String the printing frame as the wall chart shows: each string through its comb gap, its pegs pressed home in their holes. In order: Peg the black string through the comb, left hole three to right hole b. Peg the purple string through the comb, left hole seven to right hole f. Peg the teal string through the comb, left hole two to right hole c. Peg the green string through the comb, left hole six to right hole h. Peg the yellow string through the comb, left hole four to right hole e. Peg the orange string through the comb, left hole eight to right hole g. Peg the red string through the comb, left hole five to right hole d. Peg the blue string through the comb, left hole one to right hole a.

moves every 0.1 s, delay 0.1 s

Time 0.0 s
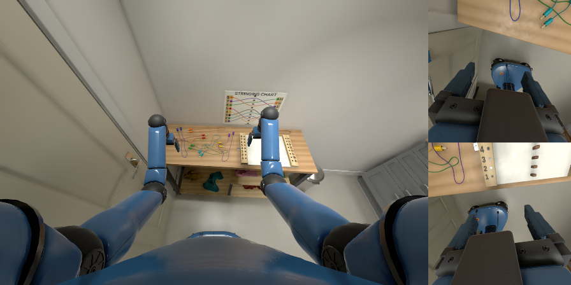C553 R564672375500600500600500500094e558637299 L434678370500600500600500500094e441641293

hold
B501499500
B503497500
B507495499
B510492498
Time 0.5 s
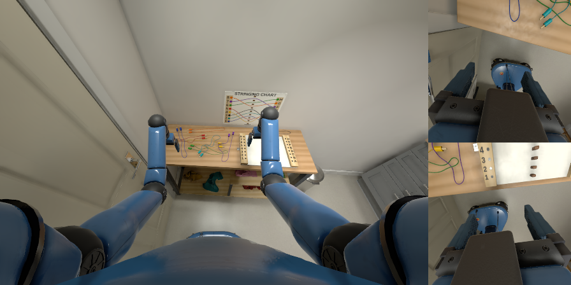C553 R564671375500600500600500500094e558637300 L434678370500600500600500500094e441641294

B513490498
B516487498
B519485497
B522483497
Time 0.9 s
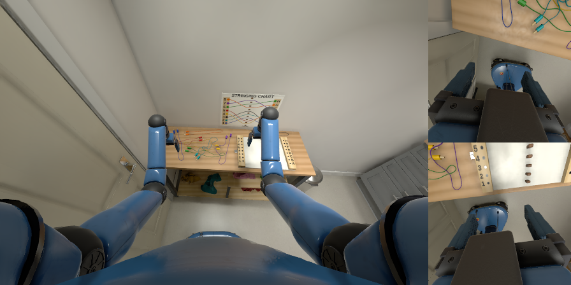C553 R564672375500600500600500500094e557637298 L434678370500600500600500500094e440641292

B524482496
B526479496
B528478496
B529477496
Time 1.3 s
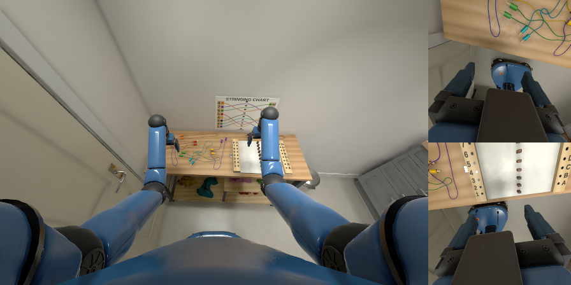C553 R564672375500600500600500500094e558637299 L434678370500600500600500500094e441641294

B530476495
B532475495
B533474495
R500500500 L500500500 B532474496
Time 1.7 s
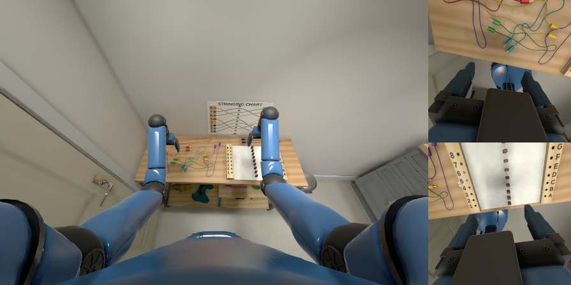C553 R564672375500600500600500500094e558637299 L434678370500600500600500500094e441641294

B532474496
B532475495
B532475495
B530476496
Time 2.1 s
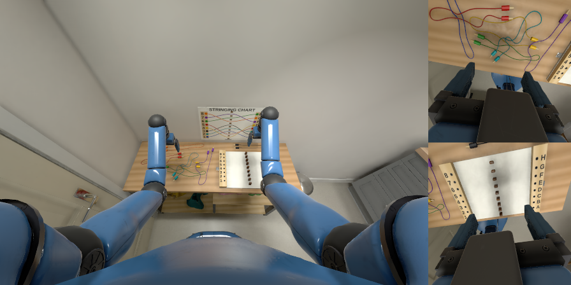C553 R564672375500600500600500500094e557637299 L434678370500600500600500500094e441641293

B529477496
B527479496
B525480496
B523482496
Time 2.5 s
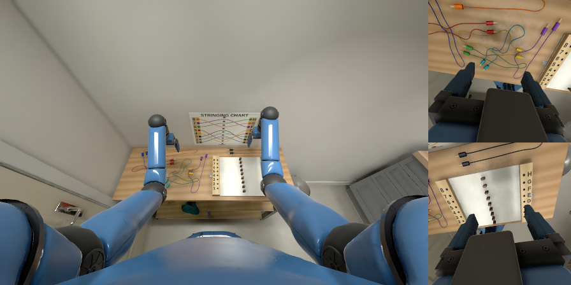C553 R564672375500600500600500500094e556637298 L434678370500600500600500500094e439641292

B520484497
B517486498
B515488498
B512491498
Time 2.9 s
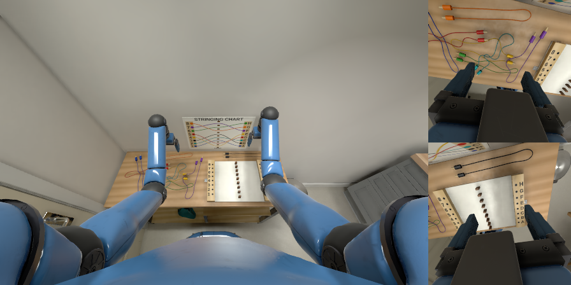C553 R564672375500600500600500500094e557637299 L434678370500600500600500500094e440641293

B509494498
B505496499
hold
hold
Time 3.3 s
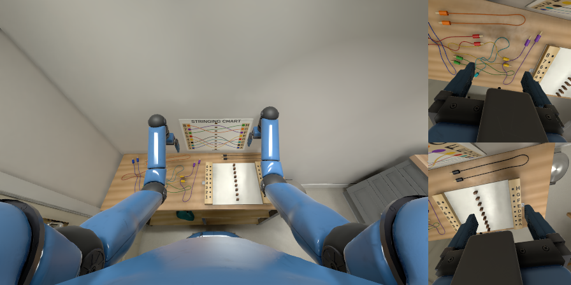C553 R564672375500600500600500500094e557637298 L434678370500600500600500500094e440641293

hold
hold
hold
hold
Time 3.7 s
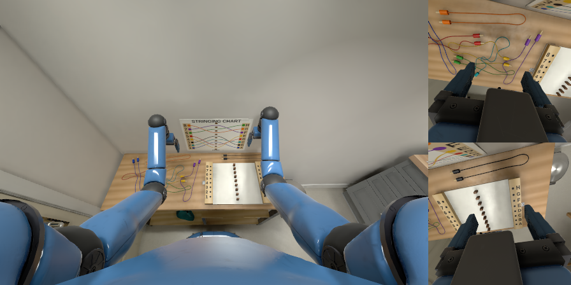C553 R564672375500600500600500500094e558637299 L434678370500600500600500500094e441641294

R496501502500506501460
R490501503501514503460
R486501504501520504460
R483502505500523505460
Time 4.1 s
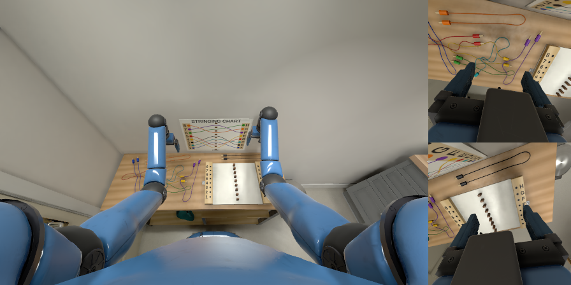C553 R560672376496600501598504481074e557637299 L434678370500600500600500500094e441641293

R480502506500526506460
R480502506499528506463
R480502506498528506500
R479501505498528507500
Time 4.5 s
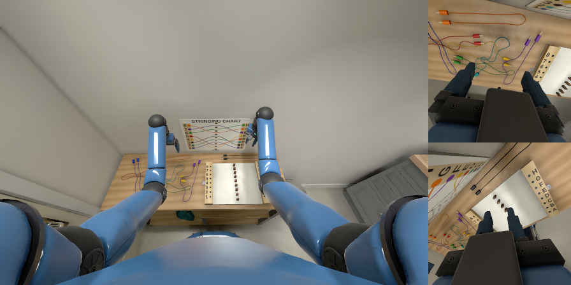C553 R550674380487599503578512439023e555636301 L434678370500600500600500500094e441641293

R479501504497528507500
R479501504496528507500
R479500504495528507500
R479500504495528507500
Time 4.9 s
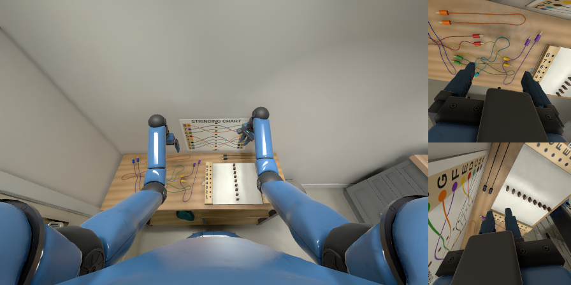C553 R541674382478598504544513411023e553636302 L434678370500600500600500500094e441641293

R479500504494528507500
R480500503493527507500
R481499502493525507500
R483499501494522506500
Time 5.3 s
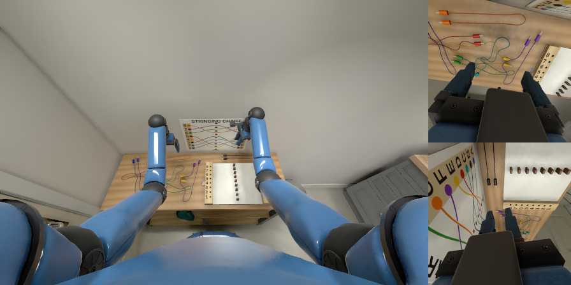C553 R533674383471596504508507401023e552635302 L434678370500600500600500500094e441641293

R486499501495518505500
R489499501495514504500
R494499500497508502500
hold
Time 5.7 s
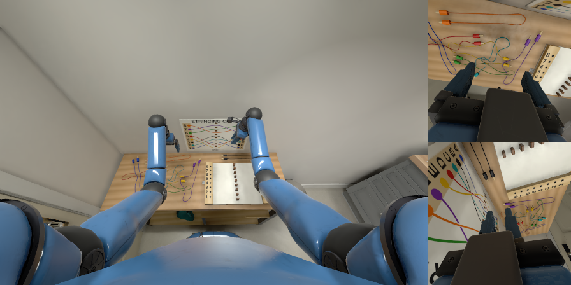C553 R528674383466594504487500401023e551635303 L434678370500600500600500500094e441641293

R500500500
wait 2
R500503499e501504500 L500503500e500503500
R500509499e501510500 L500509500e500509500
R500515500e501516500 L500515500e500516500
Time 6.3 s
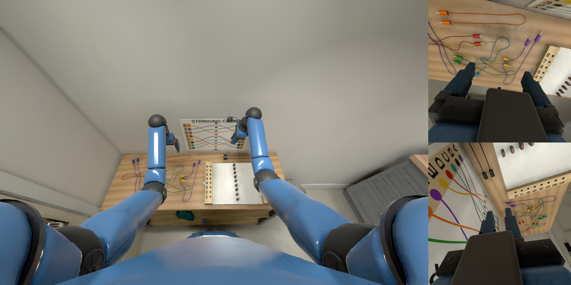C553 R528674383466594505487500401023e551636303 L434678370500600500600500500094e441642293

R500520500e501520500 L500520500e500520500
R500525500e501522499 L500525500e500522499
R500526500e501522499 L500526500e500522498
R500523500e501521500 L500522499e500521499
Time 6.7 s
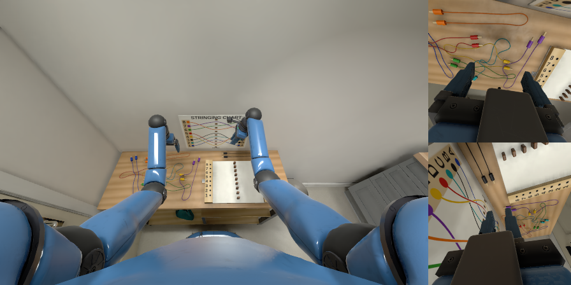C553 R528676383466594504487500401023e551635302 L434680370500600500600500500094e441641293

R500519500e501520500 L500519499e500520500
R500519500e500520500 L500519500e500520500
R500519500e500520500 L500520500e500520500
R500519500e501520500 L500519500e500520500
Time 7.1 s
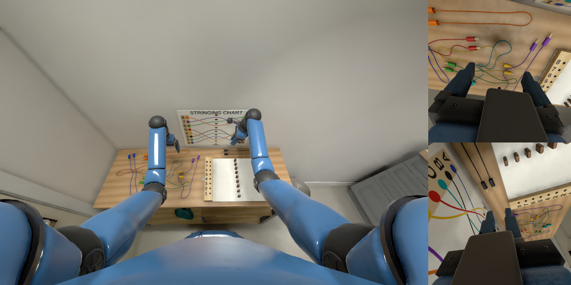C553 R528676384466594505487500401023e551636302 L434680370500600500600500500094e441643293

R500519500e501520500 L500519500e500520500
R500519500e501520500 L500519500e500520500
R500519499e500520500 L500519500e500520500
R500520499e500520500 L500519500e500520500
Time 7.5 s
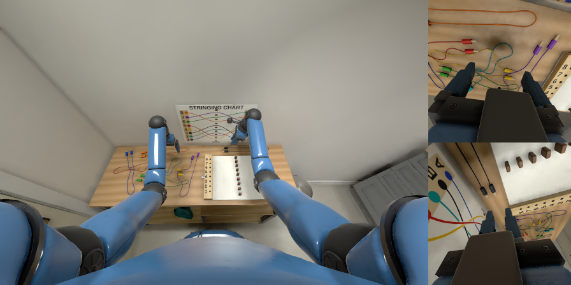C553 R528675383466594505487500401023e551636302 L434680370500600500600500500094e441643293

R500519500e500520500 L500519500e500520500
R500516500e500520501 L500516500e500520501
R500510500e500516501 L500510500e500516501
hold
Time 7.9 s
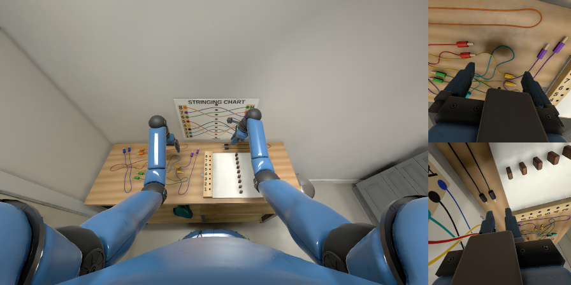C553 R528674383466594504487500401023e551636302 L434678370500600500600500500094e441642293

L500500499
hold
hold
hold
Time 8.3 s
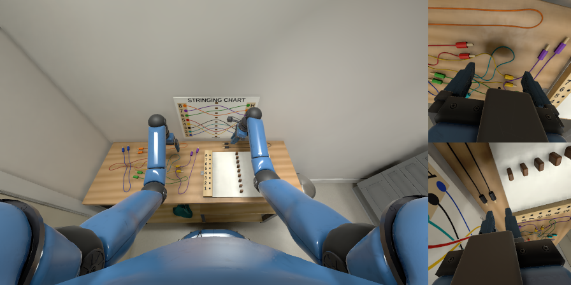C553 R528674384466594505487500401023e551635303 L434678370500600500600500500094e441641294

R496507504500500505500
R491514508501500511500
R489520511502500514500
R488524512502500515500
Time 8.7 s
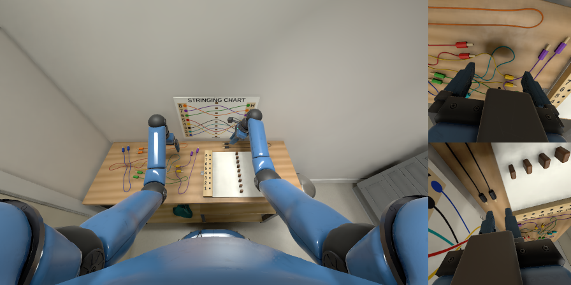C553 R525678386456590505487500401023e552634304 L434678370500600500600500500094e441641293

R490528510502500512500
R494530506502501508500
R497528503
R499523501
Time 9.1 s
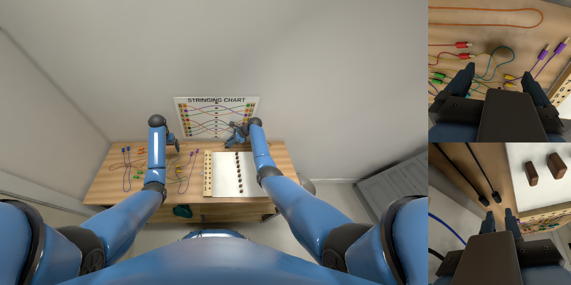C553 R522691389443582507487499401023e554631306 L434678370500600500600500500094e441641293

R500518500
R501513499
R501506500
R500502500
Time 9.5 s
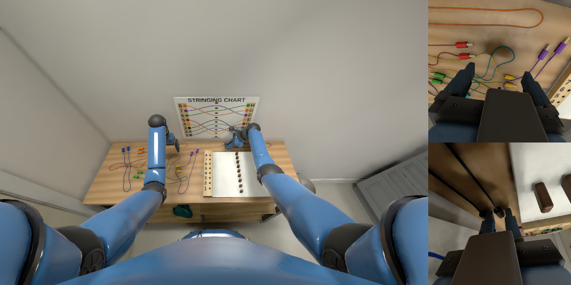C553 R522698390443582508487500401023e554630308 L434678370500600500600500500094e441641293

hold
hold
R500499500500500500477
hold
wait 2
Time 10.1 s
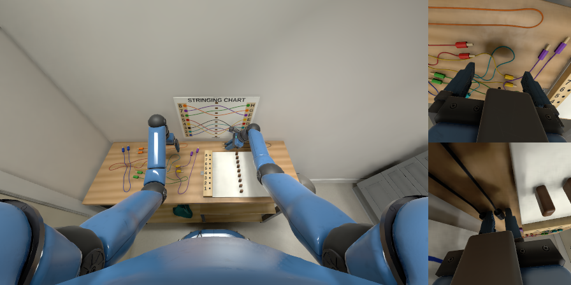C553 R522698390443582508486500401023e554630308 L434678370500600500600500500094e441641293

hold
hold
hold
hold
R500487498500499500500 L504498499503501500500
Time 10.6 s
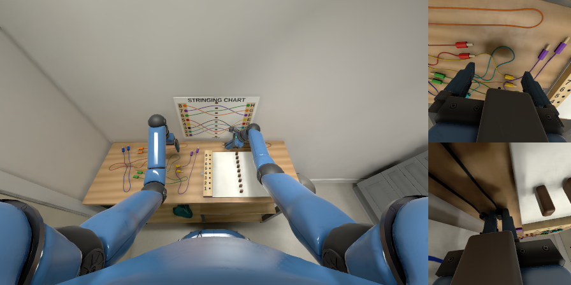C553 R522698390443582508486500401014e554630308 L434678370500600500600500500094e441641293

R499472497501498500500 L508495499506503500500
R499458495503496500500 L512493498507504500500
R499447493505494500500 L514492498508505500500
R500441493510490499500 L516491498508506499500
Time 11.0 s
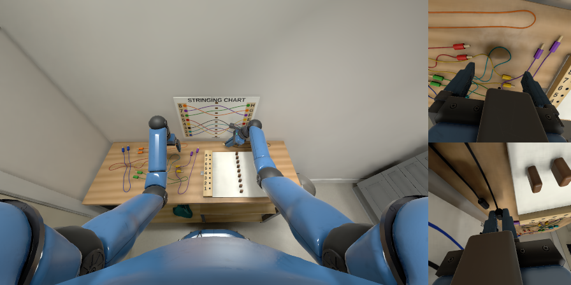C553 R521684388443582508491503401014e554635303 L438676369500600509600500495094e443644288

R500438493515485499500 L518490498507507499500
R500440495519482500500 L519490498507507499500
R501443497522480500500 L520491498506507499500
R500447498524480500500 L520492498507507499500
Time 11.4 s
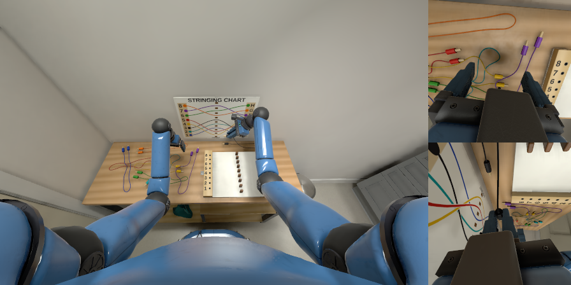C553 R522657386442580516513528405014e554636301 L446671368503598520599500485094e445647284

R500450499524481499500 L519492498508508499500
R500451499524481499500 L519492498508507498500
R501452500525482498500 L519493498508507497500
R501454501525483497500 L518494497508507497500
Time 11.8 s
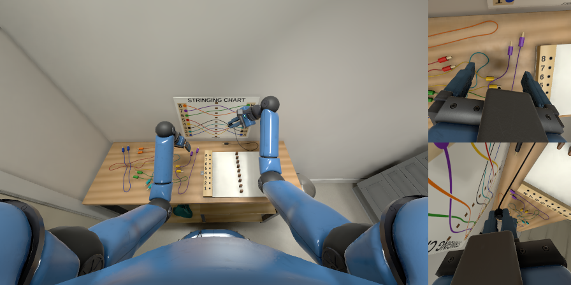C553 R522635385437573527539559430014e556635302 L455668368508595530597500474094e447649278

R501454501525483497500 L519494497508507498500
R501455501524483496500 L519495498508507498500
R501455501525484495500 L519495498508507497500
R501456501525484495500 L519495498508507496500
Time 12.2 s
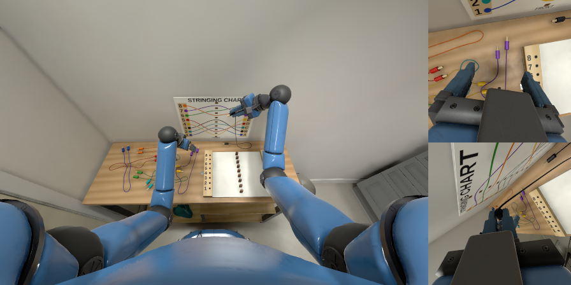C553 R522615386433565537557576469014e558631307 L463666367515590541593501464094e448651272

R501456502525484495500 L518496498507507496500
R501456502525485494500 L518497498507507496500
R501456502526486493500 L519498498508507496500
R501456502526487493500 L519497498508507496500
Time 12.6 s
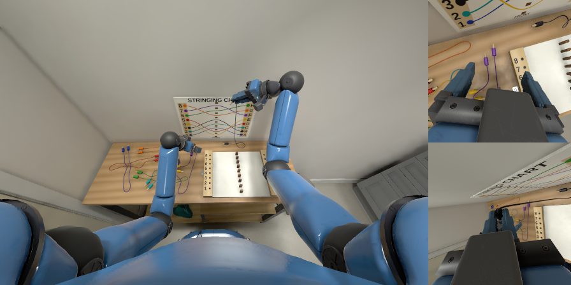C553 R523595386429555544566573514014e560625312 L471664366525584548589500454094e448653267

R501455502526487493500 L518498497507507496500
R501453502527487492500 L518499497507507495500
R501451503527488492500 L518499498507508495500
R501447503527489493500 L518499498507507495500
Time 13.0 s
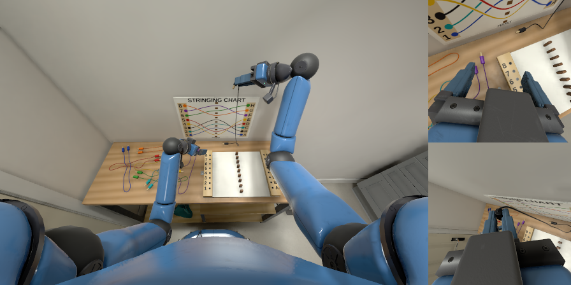C553 R524572388426544551567547558014e562616319 L481663365538575554582500443094e448654262

R500442503527490493500 L519500498507507495500
R500438502525491494500 L519500498507507495500
R500437502523493496500 L518501497507507494500
R501441501519495498500 L516502497506507494500
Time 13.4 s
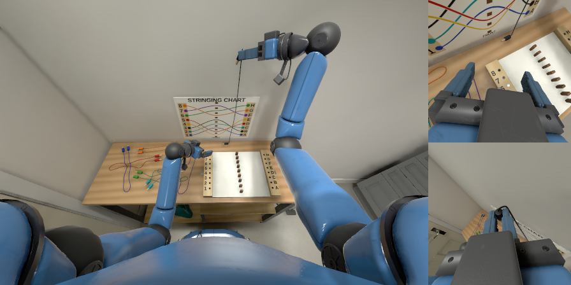C553 R524549389422532554561518577014e565601327 L488663364548567557576500436094e447655257

R501447500514497500500 L515501498505506495500
R500456500509498501500 L513501499505505496500
R499467499506499501500 L510501499504504497500
R500481499504499501500 L505500499502502498500
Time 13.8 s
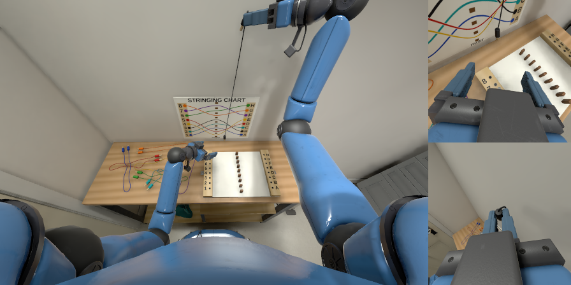C553 R524525389420522556557501582014e567588331 L495664363558558557570500429094e447655255

hold
R500499500
hold
hold
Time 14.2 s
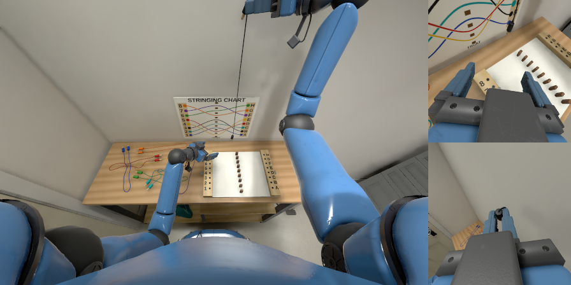C553 R524524389419521555557500582014e567587331 L495664363559557557570500428094e447655255

hold
hold
hold
hold
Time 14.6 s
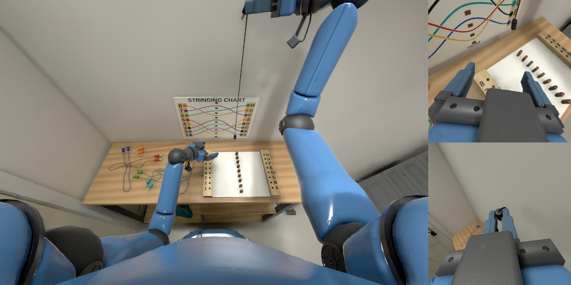C553 R524524389419521555557500582014e567587331 L495664363559557557570500428094e447655255

L500500500
hold
hold
hold
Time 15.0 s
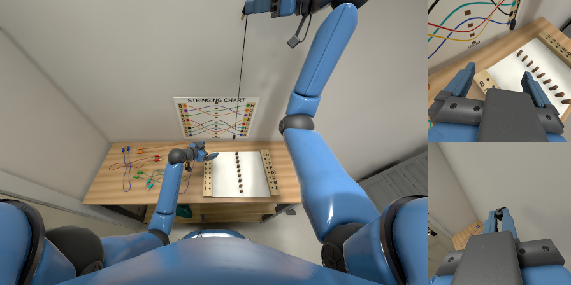C553 R524524389419521555557500582014e567587331 L495664363559557557570500428094e447655255

hold
hold
hold
hold
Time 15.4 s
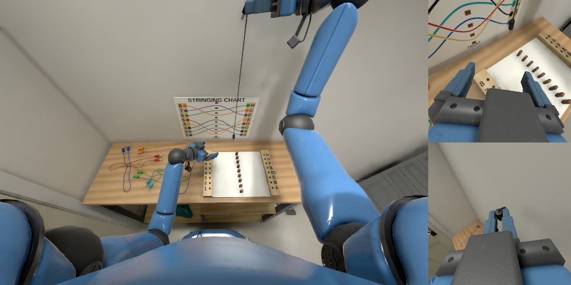C553 R524524389419521555557500582014e567587331 L495664363559557557570500428094e447655255

hold
hold
hold
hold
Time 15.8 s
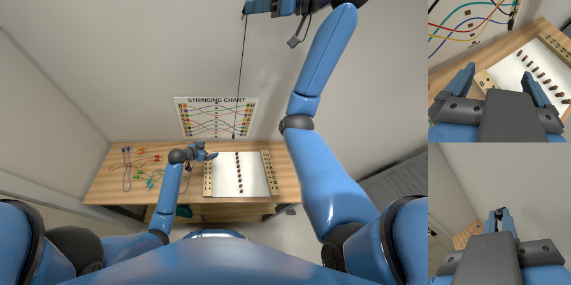C553 R524524389419521555557500582014e567587331 L495664363559557557570500428094e447655255

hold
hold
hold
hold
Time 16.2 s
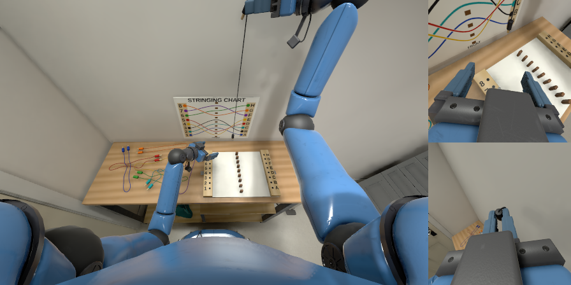C553 R524524389419521555557500582014e567587331 L495664363559557557570500428094e447655255

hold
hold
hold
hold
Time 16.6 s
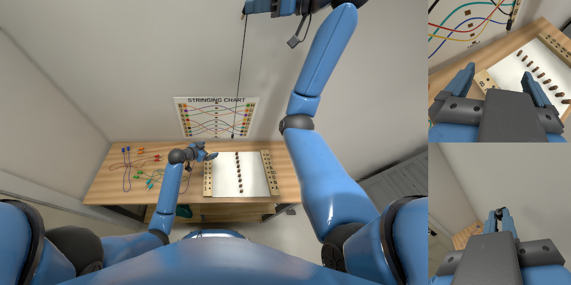C553 R524524389419521555557500582014e567587331 L495664363559557557570500428094e447655255

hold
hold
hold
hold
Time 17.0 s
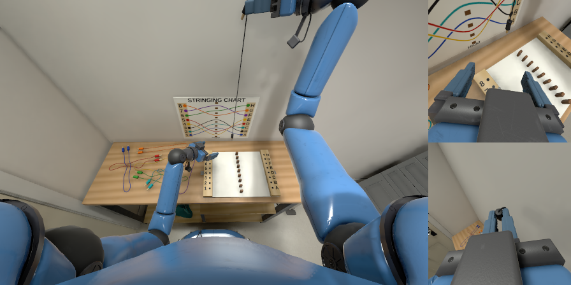C553 R524524389419521555557500582014e567587331 L495664363559557557570500428094e447655255

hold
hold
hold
L510502508500500500468
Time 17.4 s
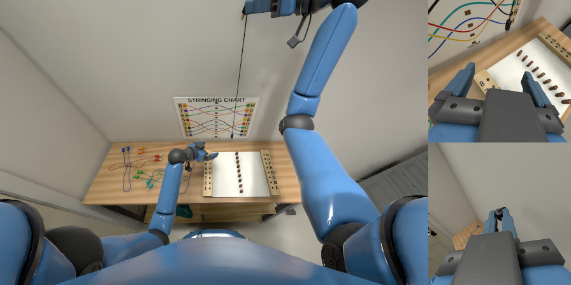C553 R524524389419521555557500582014e567587331 L495664363559557557570500428094e447655255

L520504517
L527505525
L533506530
L536507533
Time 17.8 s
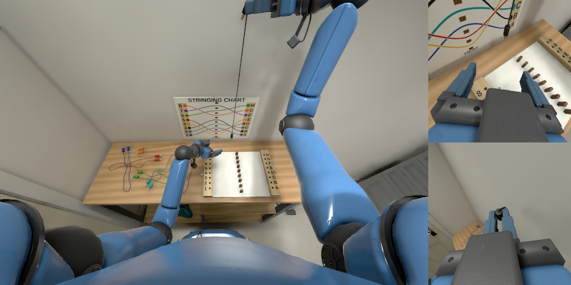C553 R524524389419521555557500582014e567587331 L505666372559557557570500428074e451653266

L536507533
L533505530
L528504526
L522503521
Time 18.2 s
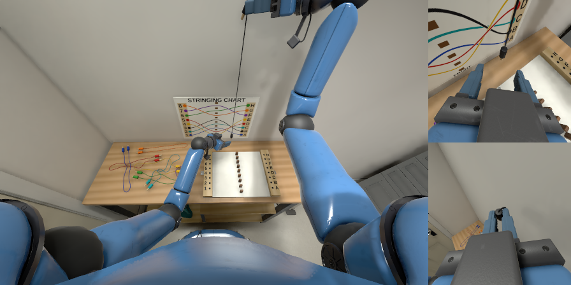C553 R524524389419521555557500582014e567587331 L522669387559557557570500428062e459648279

L515502515
L507501508
L502499502
L500499499
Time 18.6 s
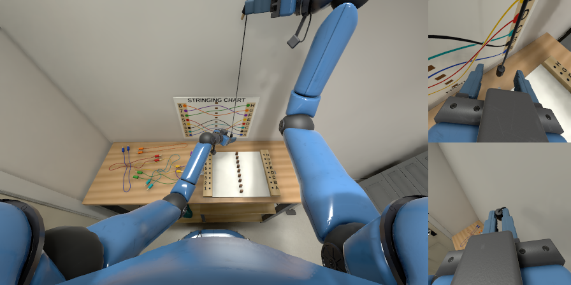C553 R524524389419521555557500582014e567587331 L526670391559557557570500428062e461645284

hold
hold
hold
L501500502500500500460
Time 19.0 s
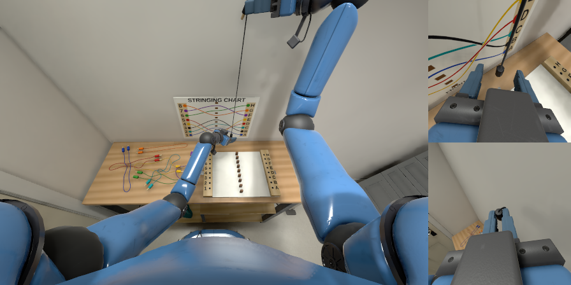C553 R524524389419521555557500582014e567587331 L526670391559557557570500428062e461645284

L502500503500500500460
L502499502500500499460
L501499501
L500500500500500500500
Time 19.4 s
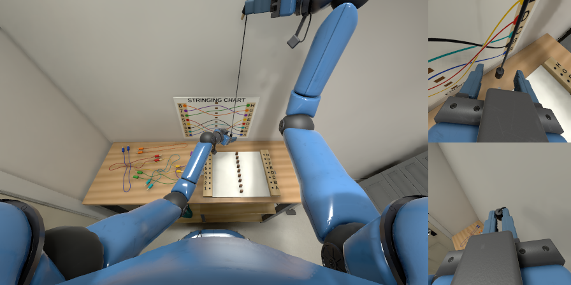C553 R524524389419521555557500582014e567587331 L527670392559557557570499428055e462644285

L499500500500500500460
L500499500500500500466
hold
hold
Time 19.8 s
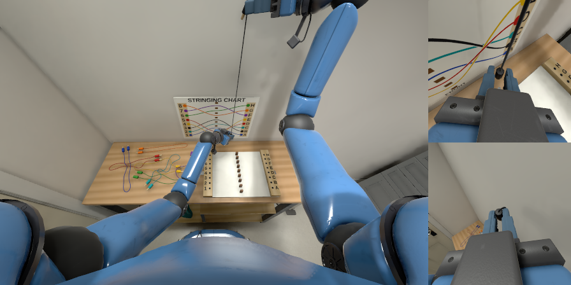C553 R524524389419521555557500582014e567587331 L527670392559557557570500428022e462644285

hold
hold
hold
R506514493499502499500 L496488492
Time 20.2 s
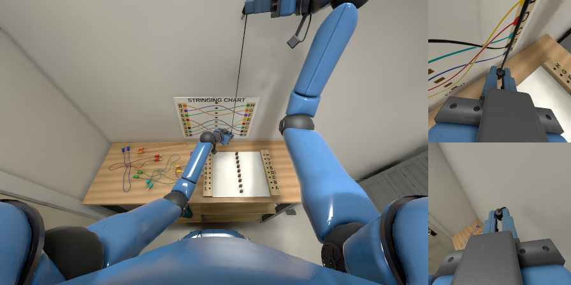C553 R524524389419521555557500582014e567587331 L527670392559557557570500428014e462644285

R512529485498504497500 L492476484
R518539477497504496500 L489467477
R522545472496505495500 L486463472
R526549470496505495500 L483464468500500501500
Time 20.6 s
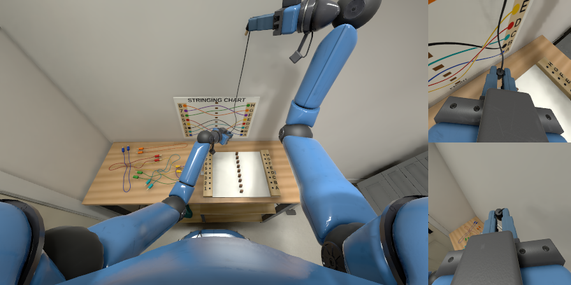C553 R530538381424526559561500579014e571602325 L523659384559557557570500429014e459648278

R528551469495505494500 L482467467
R530552470495505495500 L481471468
R531552471496506496500 L480475469
R532551471497506496500 L480479469500499500500
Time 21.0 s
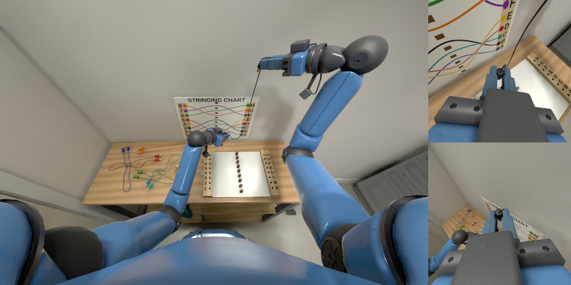C553 R544563367433536565569500572014e578620312 L513644369558557558570500429014e455651271

R532551472497505497500 L479482471
R533552474497505497500 L478485473
R534553477496505497500 L478488475
R534553480497505497500 L477492478
